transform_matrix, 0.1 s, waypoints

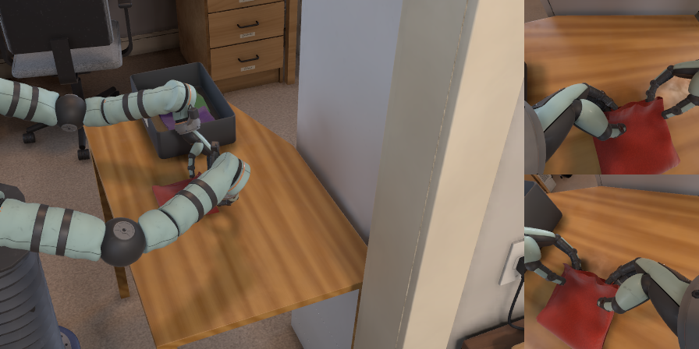R 611 -92 841, -52 61 -59, 78 6 -63, 25, tips 12 21 105, 18 58 105, 3 58 105. L 613 -6 840, -44 -67 -60, -78 -5 63, 26, tips 12 -20 104, 18 -59 105, 3 -59 105. Base. Camera 282 -1249 1877, 29 72 -63, 93 -37 0
right matrix: 0.349 0.777 -0.524 0.611 0.790 0.057 0.610 -0.092 0.504 -0.628 -0.594 0.841; gripper: 0.025; thumb: 0.012 0.021 0.105; index: 0.018 0.058 0.105; middle: 0.003 0.058 0.105
left matrix: 0.455 -0.775 -0.439 0.613 -0.737 -0.052 -0.673 -0.006 0.499 0.630 -0.595 0.840; gripper: 0.026; thumb: 0.012 -0.020 0.104; index: 0.018 -0.059 0.105; middle: 0.003 -0.059 0.105
base: 0.000 0.000 0.000

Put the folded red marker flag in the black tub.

right matrix: 0.349 0.777 -0.524 0.616 0.790 0.057 0.611 -0.092 0.504 -0.627 -0.594 0.845; gripper: 0.028; thumb: 0.012 0.019 0.105; index: 0.018 0.060 0.105; middle: 0.003 0.059 0.105
left matrix: 0.449 -0.777 -0.442 0.617 -0.739 -0.045 -0.672 -0.005 0.502 0.628 -0.595 0.844; gripper: 0.028; thumb: 0.013 -0.019 0.104; index: 0.018 -0.058 0.105
